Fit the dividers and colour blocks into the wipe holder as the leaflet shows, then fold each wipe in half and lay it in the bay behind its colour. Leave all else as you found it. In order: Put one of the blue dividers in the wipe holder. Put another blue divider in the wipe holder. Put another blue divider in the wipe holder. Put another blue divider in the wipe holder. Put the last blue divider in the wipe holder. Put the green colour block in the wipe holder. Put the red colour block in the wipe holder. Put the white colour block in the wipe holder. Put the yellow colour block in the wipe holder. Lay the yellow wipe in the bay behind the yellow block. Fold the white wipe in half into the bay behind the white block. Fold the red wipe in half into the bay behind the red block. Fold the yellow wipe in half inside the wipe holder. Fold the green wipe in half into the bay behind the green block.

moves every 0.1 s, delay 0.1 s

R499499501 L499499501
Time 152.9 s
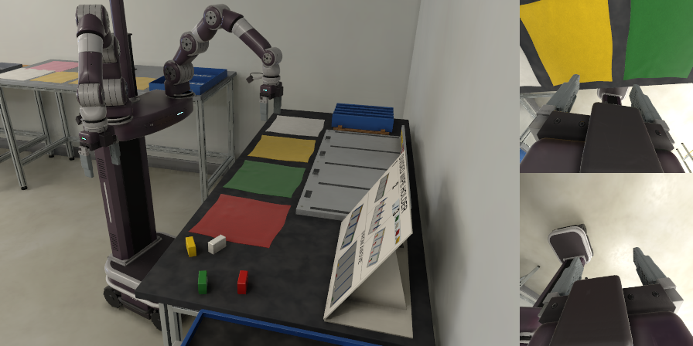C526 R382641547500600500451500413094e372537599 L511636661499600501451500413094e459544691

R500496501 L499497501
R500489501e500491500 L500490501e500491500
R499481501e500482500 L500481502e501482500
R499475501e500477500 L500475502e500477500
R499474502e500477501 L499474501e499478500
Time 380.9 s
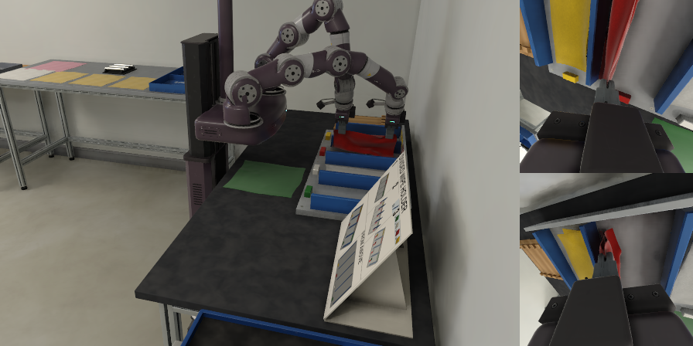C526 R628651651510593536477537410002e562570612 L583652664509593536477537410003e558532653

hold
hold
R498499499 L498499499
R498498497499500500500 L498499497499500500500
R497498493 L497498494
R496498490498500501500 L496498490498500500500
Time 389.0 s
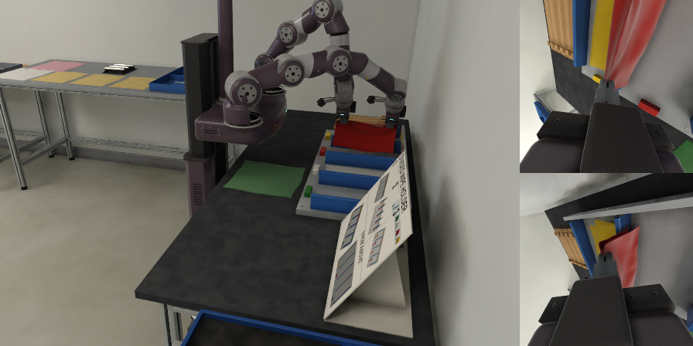C526 R632644664515579560480562424002e562570612 L586645677515579559480561424003e558533653

R497512490 L496511488
R495508485 L494509484
R494505482 L494505483
R493504482 L494504483500500500500
R494502483 L494503482
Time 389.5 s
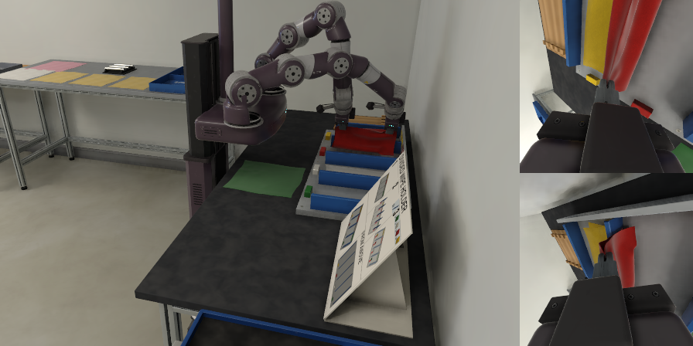C526 R630649659516578560480562424002e562570609 L585650672516578560480562424003e560538647

R495503482 L494503482
R495504483 L494505483
R494506483 L494506484
R495506484 L495507484
R495507484 L495507484
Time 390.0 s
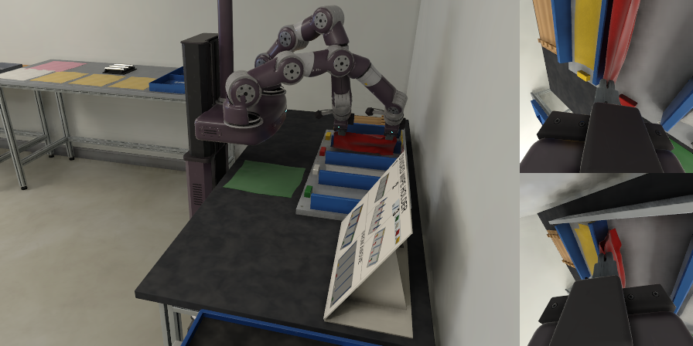C526 R628652650516578560480562424002e563568604 L583653662516578560480562424003e558541640

R495509485 L495508485
R495510486 L495510486499500500500
R496511487499500500500 L496512487
R496512488 L495513488499500501500
R496514489498500501500 L496514489498500501500
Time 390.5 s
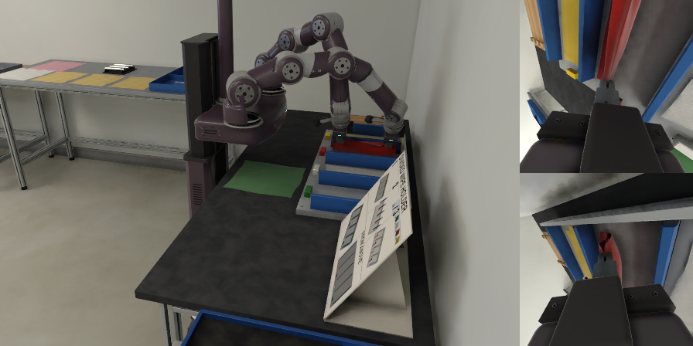C526 R626657642515579560480562424002e563569600 L581658654516579560480562424003e557546634

R496514489 L496514490
R497513491 L496513492498500500500
R497511493499500500500 L497511493
R497508495 L497508495
R498506496 L498506496
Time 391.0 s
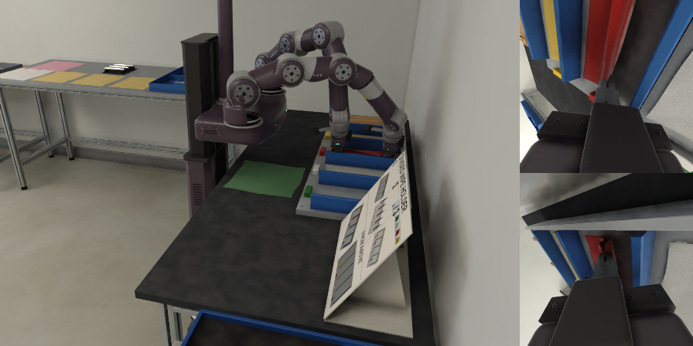C526 R625665637514580558480560422002e564573598 L579665649515580558480560422003e557552629

L498503498
hold
hold
R499498501500500499512 L500498502500500500512
R499497502 L500497502
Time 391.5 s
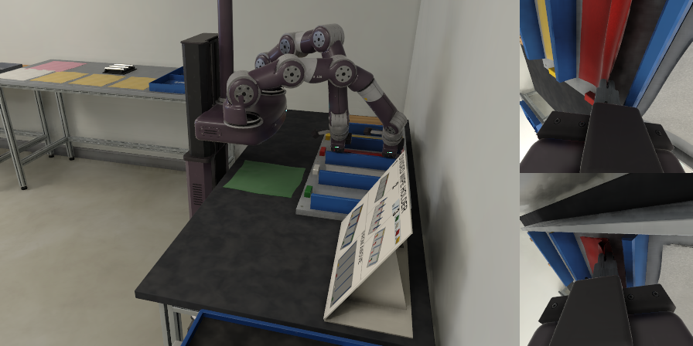C526 R625667635514580558480559422002e564574597 L579667648515580558480560422003e557554628

R500496503 L500497502
L499497502
R499495500 L499495500
R497492497 L498493496
R496489493 L497489493
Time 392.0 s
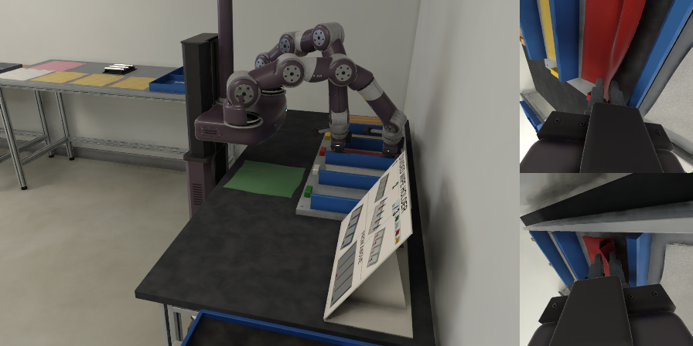C526 R625665636515580558480560422014e564573597 L579666649515580558480559422015e557553629

R496487491500500501504 L496486491500500500504
R496482488 L496483489
R495480487499500500504 L495481487500500500504
R496483489 L496483489
R497487491500500500504 L496487492500500500504
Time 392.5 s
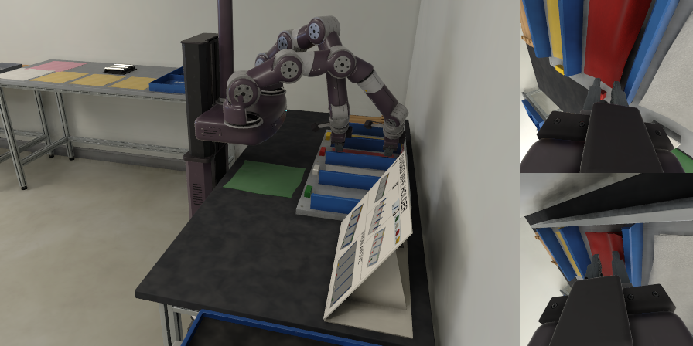C526 R623658631515581557480559422022e562566594 L578658643515580557480559422023e552547629

R497486491 L497486491
R496484490 L497484490
R497489493 L497489493
hold
R499499500
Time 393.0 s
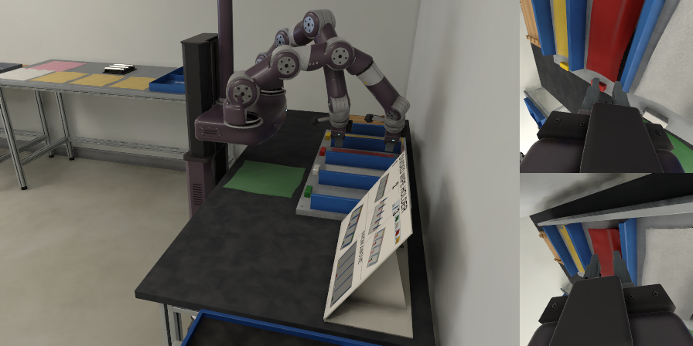C526 R622651626515580557480559422026e560560591 L577651638515580557480559422027e549543629

hold
hold
hold
R495498495498500500500 L501499505497500499500
R492496489496500501503 L503499511493501499500
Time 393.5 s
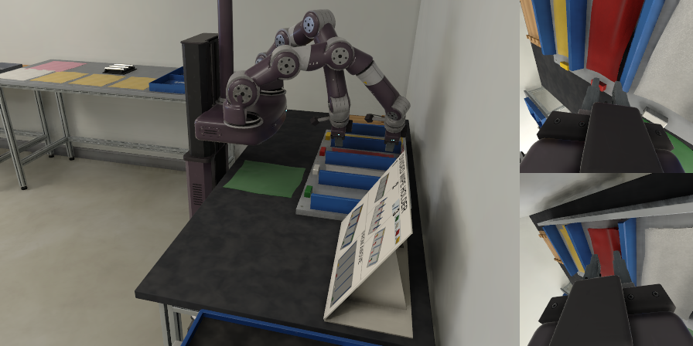C526 R622651625515581557480559422026e560560591 L577651638515580557480559422027e549543629

R488494482494500502500 L505499517489501498500
R484494477492500502505 L507499521487502496500
R482493475491500503500 L508499523486502496500
R482493474491500503500 L507499524485502496503
R480494475491499503500 L507499523485502496500
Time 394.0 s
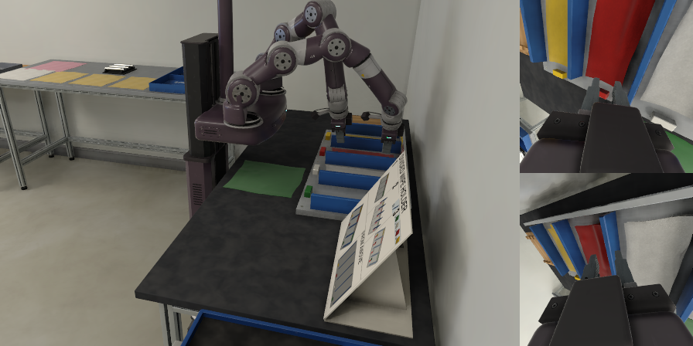C526 R616648615513587548478549416031e557552588 L580651647521589540480544412027e551535640

R477496477491499503504 L507498523485502496500
R475497480491500503500 L508498523485503496500
R473498483491500503500 L508498523486503497500
R471499486492500503500 L511497525486502498500
R469501488492500502500 L516497529487502498500
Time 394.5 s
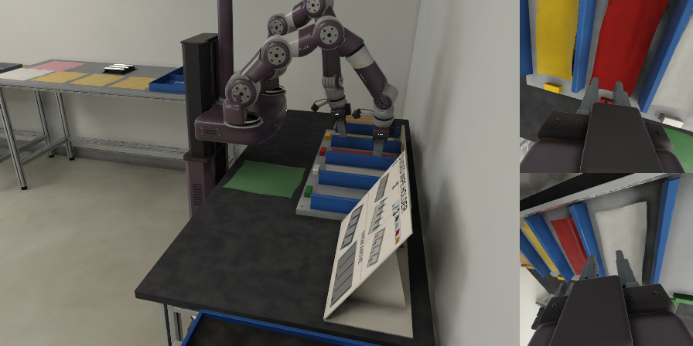C526 R605646603509594534476535409035e551543586 L584651659528595513479519404030e550530660

R469502490492499502500 L523498530491502500500
R469502492493499503504 L529497529494501502503
R472503493494500503500 L530498524498501503500
R475503494495500502500 L529499520500501503500
R477501496495500502500 L526499517501500503500
